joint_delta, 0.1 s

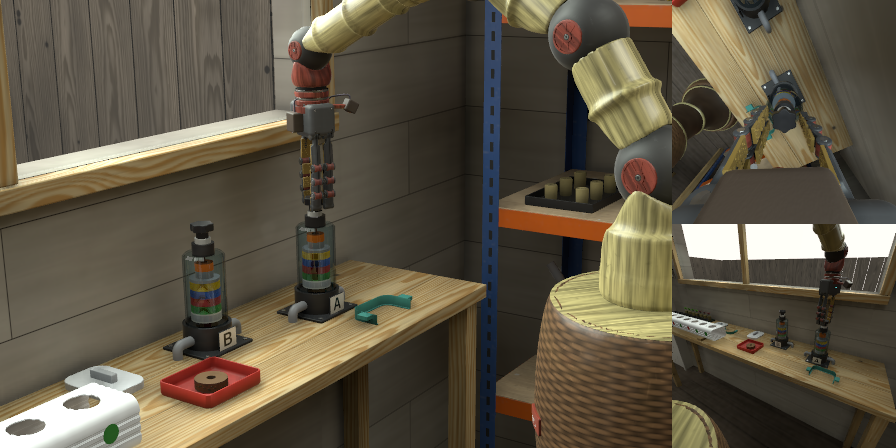R joints 45 34 20 62 0 63 -74, 543 -516 230, 0 0 -100, 48 -88 0, 49. Torso joints 245. Base. Camera 465 1496 695, 2 -97 -25, -100 -1 -2

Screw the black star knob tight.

R500500500500500500501478 B500500500
